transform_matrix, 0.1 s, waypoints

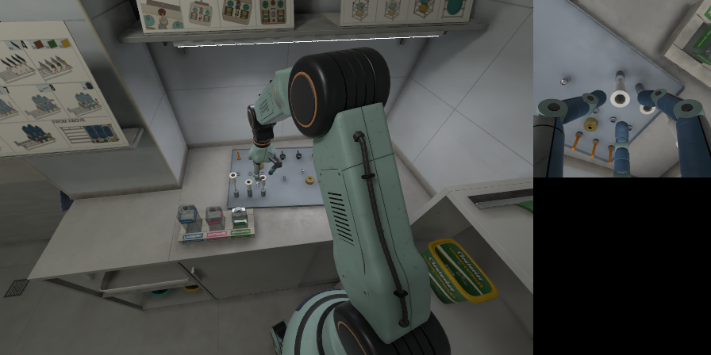R 534 4 979, -1 1 -100, 26 97 1, 44, tips 0 -30 147, 26 15 146, -26 15 147. Base. Camera 42 181 1561, 61 -24 -76, -37 -93 0
matrix: -0.966 0.259 -0.011 0.534 0.259 0.966 0.012 0.004 0.014 0.009 -1.000 0.979; gripper: 0.044; thumb: 0.000 -0.030 0.147; index: 0.026 0.015 0.146; middle: -0.026 0.015 0.147
base: 0.000 0.000 0.000

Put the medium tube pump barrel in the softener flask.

matrix: -0.966 0.257 -0.006 0.536 0.257 0.966 0.008 0.002 0.008 0.007 -1.000 0.976; gripper: 0.043
